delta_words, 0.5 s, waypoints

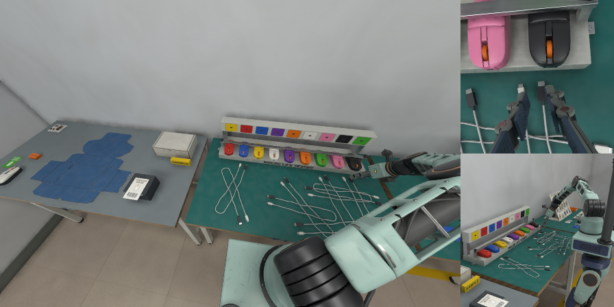R 687 711 446, -4 92 38, 100 1 7, 27. Base. Camera 771, 0 76 65, 100 0 0

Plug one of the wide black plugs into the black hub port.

R right 5 down 11 away 1 tipright 1 B500500500
